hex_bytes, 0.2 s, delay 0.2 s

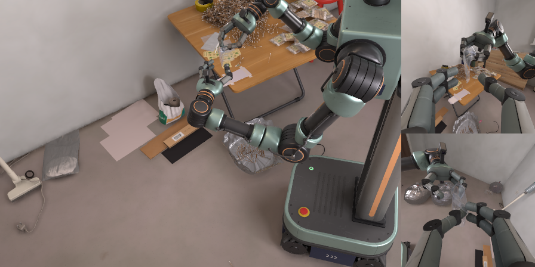R -9 928 1230, -71 40 -57, -70 -32 64, 0, tips 0 -10 145, 12 3 143, -12 3 143. L -31 954 1149, 30 0 96, 96 0 -30, 36, tips 0 27 146, 12 -26 147, -12 -26 147. Camera 1853, -7 75 66, 100 10 0

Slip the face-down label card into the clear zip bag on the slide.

800800800800800800FFF8008008008008008008008008007FC80087C800800800B68800800800800800800800800800
